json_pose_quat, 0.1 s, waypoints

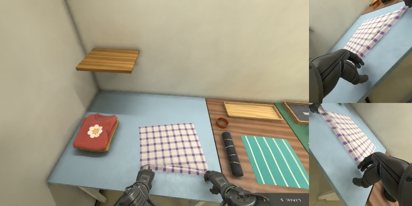R 318 -215 27, 5 2 -100, 95 31 6, 28, tips 13 19 104, 17 60 105, 4 60 105, -11 60 102, -23 62 92. L 302 45 26, 6 -1 -100, -98 17 -6, 28, tips 13 -19 104, 20 -60 106, 5 -60 105, -8 -34 55, -18 -33 50. Base. Camera 132 6 706, 69 6 -72, 9 -100 0
{"right": {"position": [0.318, -0.215, 0.027], "rotation": [0.016, 0.589, 0.808, 0.023], "gripper": 0.028, "thumb": [0.013, 0.019, 0.104], "index": [0.017, 0.060, 0.105], "middle": [0.004, 0.060, 0.105], "ring": [-0.011, 0.060, 0.102], "little": [-0.023, 0.062, 0.092]}, "left": {"position": [0.302, 0.045, 0.026], "rotation": [0.018, -0.646, 0.763, -0.023], "gripper": 0.028, "thumb": [0.013, -0.019, 0.104], "index": [0.020, -0.060, 0.106], "middle": [0.005, -0.060, 0.105], "ring": [-0.008, -0.034, 0.055], "little": [-0.018, -0.033, 0.050]}, "base": [0.000, 0.000, 0.000]}

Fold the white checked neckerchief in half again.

{"right": {"position": [0.319, -0.216, 0.041], "rotation": [0.019, 0.597, 0.801, 0.024], "gripper": 0.029, "thumb": [0.013, 0.018, 0.104], "ring": [-0.010, 0.060, 0.102]}, "left": {"position": [0.304, 0.049, 0.040], "rotation": [0.022, -0.652, 0.758, -0.027], "middle": [0.005, -0.059, 0.105], "ring": [-0.008, -0.034, 0.054], "little": [-0.017, -0.033, 0.049]}}
